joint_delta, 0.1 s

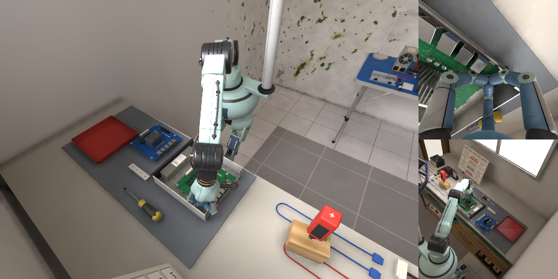R joints -31 56 53 -10 60 25, 580 337 23, 10 -3 -99, 98 18 9, 2, tips 0 -9 131, 9 5 132, -7 4 131. Torso joints 261. Base. Camera 823 570 703, -54 -44 -72, -61 79 -3

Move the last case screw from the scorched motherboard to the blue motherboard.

R501501494501504499498t500505497i492495494m507496494 B500500500
